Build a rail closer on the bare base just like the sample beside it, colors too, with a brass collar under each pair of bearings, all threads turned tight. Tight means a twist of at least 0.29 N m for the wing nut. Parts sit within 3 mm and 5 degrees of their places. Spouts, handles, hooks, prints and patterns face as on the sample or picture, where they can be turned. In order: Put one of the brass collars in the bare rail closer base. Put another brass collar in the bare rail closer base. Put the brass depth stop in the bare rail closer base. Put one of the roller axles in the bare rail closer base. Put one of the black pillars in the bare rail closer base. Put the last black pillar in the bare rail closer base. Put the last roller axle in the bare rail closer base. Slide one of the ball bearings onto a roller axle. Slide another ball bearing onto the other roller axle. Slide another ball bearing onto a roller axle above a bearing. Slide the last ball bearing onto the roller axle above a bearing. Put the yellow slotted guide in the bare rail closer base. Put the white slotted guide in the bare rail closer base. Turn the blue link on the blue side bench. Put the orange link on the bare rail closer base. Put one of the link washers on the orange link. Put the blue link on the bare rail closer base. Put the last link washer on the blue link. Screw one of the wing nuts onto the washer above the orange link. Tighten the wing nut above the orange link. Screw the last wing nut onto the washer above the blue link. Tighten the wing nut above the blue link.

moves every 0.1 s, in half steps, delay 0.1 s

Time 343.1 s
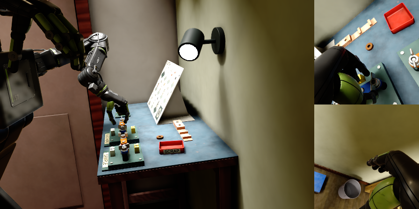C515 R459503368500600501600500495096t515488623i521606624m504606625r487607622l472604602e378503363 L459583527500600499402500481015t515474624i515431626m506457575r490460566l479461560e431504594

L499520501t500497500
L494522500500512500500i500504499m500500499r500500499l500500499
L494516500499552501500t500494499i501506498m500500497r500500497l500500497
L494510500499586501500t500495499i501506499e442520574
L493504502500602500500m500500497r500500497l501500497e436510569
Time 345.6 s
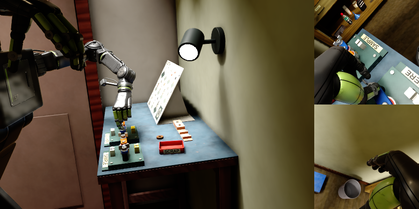C515 R459502367500600501600500495096t515488623i521606624m504606625r487607622l472604602e378503363 L459587527499600499516502599004t524466624i515437625m507458571r490461563l479462557e422514606

Lt489508501m500499502r500500502
Lt487509501
Lt486510501r500499501l500499501
Lt484510502m499499501
L501500501500500500500t483511502
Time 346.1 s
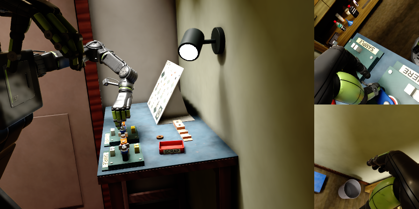C515 R458502367500600501600500495096t515488623i521606624m504606625r487607622l472604602e378504363 L458587527499600499523501597005t525467623i515436625m507458573r490460565l479461559e423514604

Lt481512501m500499501
Lt480510500
Lt479510499
Lt478509499
L503500503500500500500t478510499
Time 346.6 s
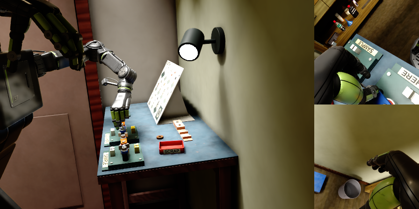C515 R458502367501600501600500495096t515488623i521606624m504606625r487607622l472604602e378504363 L457587526498600499523501597008t519469624i515436625m507457574r490460566l479461560e423514605

Lt478510498
Lt480509498
hold
L511500502498498496500t481511498i500498500
L516500503498476496500
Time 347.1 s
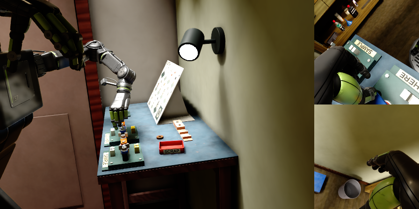C515 R458502367501600501600500495096t515488623i521606624m504606625r487607622l472604602e378504363 L456587526497600499522501598009t515471624i515436625m507457574r490460566l479461560e423514605

L522498506500452497500t482511498
L520484507500462497500
L516470509498484496500t483513499e488474505
L525470511e496484502
L535480515501498496500
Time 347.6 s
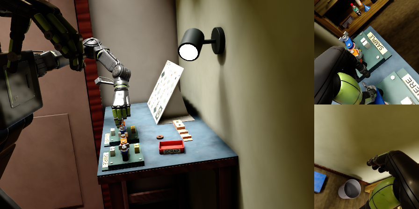C515 R458503367500600501600500495096t515488623i521606624m504606625r487607622l472604602e378504363 L457585526498600498497502600014t514474624i515434625m507457574r490460566l479461560e419510608

L526492513501476499500t493504499
L504502504501446501500t512494501e485468505
L494496500503438500500t516491501
L493494499501448499500t512492501e494442486
L497496500500454500500e500452482
